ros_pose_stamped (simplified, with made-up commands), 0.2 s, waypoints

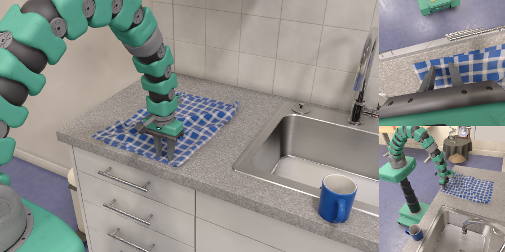R 573 -63 15, 1 0 -100, 0 100 0, 32. Camera -257 -625 713, 74 43 -51, 49 -87 -1
pose: {position: {x: 0.5725, y: -0.0627, z: 0.0148}, orientation: {x: 0.000, y: 1.000, z: 0.001, w: 0.007}}
gripper: {position: 0.0318}

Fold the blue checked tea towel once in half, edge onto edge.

pose: {position: {x: 0.5733, y: -0.0633, z: 0.0134}, orientation: {x: 0.000, y: 1.000, z: 0.001, w: 0.007}}
gripper: {position: 0.0316}
